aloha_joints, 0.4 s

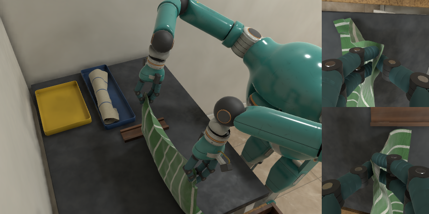R joints 133 72 -92 105 98 -79 -119, 549 -183 228, 30 -1 -95, -95 0 -30, 0, tips 0 -7 146, 12 4 147, -12 4 148. L joints 139 72 -98 105 -79 75 60, 550 183 234, 32 -1 -95, 95 0 32, 0, tips 0 6 146, 12 -4 147, -12 -4 148. Torso joints 407. Base. Camera 833 576 932, -31 -67 -67, -91 42 0
[2.419, 1.258, -1.714, 1.837, -1.385, 1.314, 1.053, 0.00, 0.000, 0.006, 0.146, 0.012, -0.004, 0.147, -0.012, -0.004, 0.148, 2.325, 1.249, -1.601, 1.834, 1.713, -1.384, -2.069, 0.00, 0.000, -0.007, 0.146, 0.012, 0.004, 0.147, -0.012, 0.004, 0.148, 0.407, 0.000, 0.000, 0.000]

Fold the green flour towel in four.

[2.278, 1.087, -1.768, 1.538, -1.379, 1.210, 0.894, 0.00, 0.000, -0.004, 0.142, 0.012, 0.004, 0.143, -0.012, 0.006, 0.143, 2.187, 1.091, -1.644, 1.546, 1.685, -1.281, -2.222, 0.00, 0.000, 0.003, 0.142, 0.012, -0.003, 0.144, -0.012, -0.006, 0.143, 0.409, 0.000, 0.000, 0.000]
